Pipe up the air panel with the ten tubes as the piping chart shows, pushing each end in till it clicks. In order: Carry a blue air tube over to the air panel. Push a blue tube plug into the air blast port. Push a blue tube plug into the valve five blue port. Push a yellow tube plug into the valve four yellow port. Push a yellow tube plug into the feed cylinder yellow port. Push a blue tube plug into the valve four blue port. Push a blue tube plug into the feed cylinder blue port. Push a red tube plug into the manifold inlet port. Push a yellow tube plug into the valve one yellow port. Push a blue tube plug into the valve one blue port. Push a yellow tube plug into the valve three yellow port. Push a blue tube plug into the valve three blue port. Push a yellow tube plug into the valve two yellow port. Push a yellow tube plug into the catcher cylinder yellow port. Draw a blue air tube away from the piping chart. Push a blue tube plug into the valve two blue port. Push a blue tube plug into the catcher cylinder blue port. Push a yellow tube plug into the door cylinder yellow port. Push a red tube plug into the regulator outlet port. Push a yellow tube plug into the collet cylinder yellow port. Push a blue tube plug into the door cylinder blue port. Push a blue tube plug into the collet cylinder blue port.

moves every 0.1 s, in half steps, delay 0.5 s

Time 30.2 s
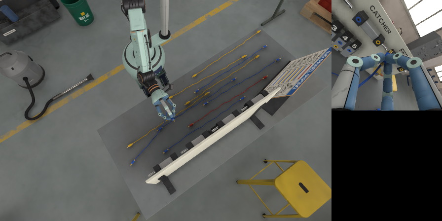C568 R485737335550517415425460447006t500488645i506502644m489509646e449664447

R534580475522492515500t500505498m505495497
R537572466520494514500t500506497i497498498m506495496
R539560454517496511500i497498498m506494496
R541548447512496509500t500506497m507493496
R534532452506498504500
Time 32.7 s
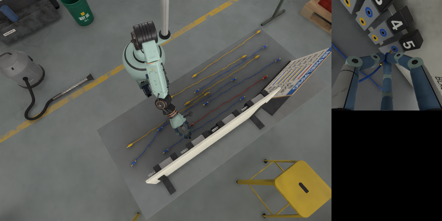C568 R506781319551560438441471425008t500487645i507504645m488509647e460682417

R501500497
R501500497
R503500497
R503500497
R503500497
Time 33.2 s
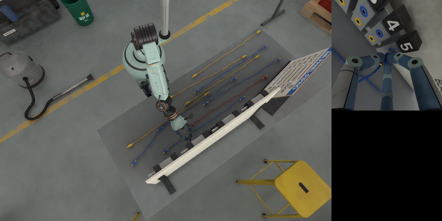C568 R507782317550560438441471424008t500487645i507504645m488509647e460683415

R502500495
R504500494t500504499i499499500m504497498
R504500494t500505498i498499499m505497497
Ri497498499m506497497
Rt500505497i497498498m507496497
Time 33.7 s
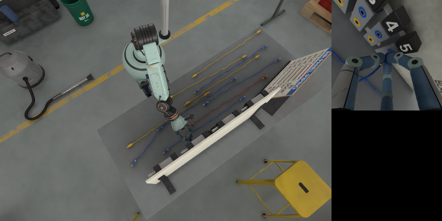C568 R507781316550560438441471424008t500487645i507504645m488509647e460684415

Rt500506497i497498498m507495497
Rt500501500i500499500m503496498
Rt500499501i501501501m501497499
hold
hold
